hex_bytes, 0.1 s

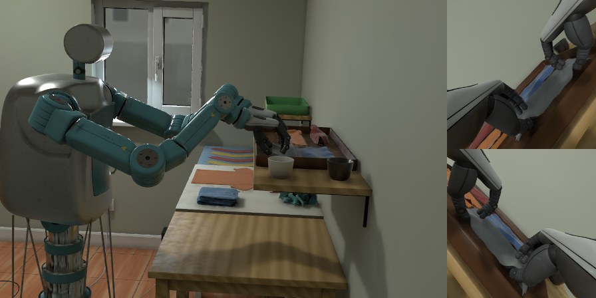R 170 338 1603, 41 91 6, 90 -41 13, 21, tips 15 29 124, 21 65 125, 4 65 125. L 179 337 1754, 40 91 -12, -87 42 26, 20, tips 15 -29 124, 21 -65 125, 4 -65 125. Base. Camera 710, 1 21 98, 100 -4 0

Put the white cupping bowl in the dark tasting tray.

8087F87C381C7FF7FEC7880080080080080080080080080080980C7C77DA8087FFC9C800800800800800800800800800800800800
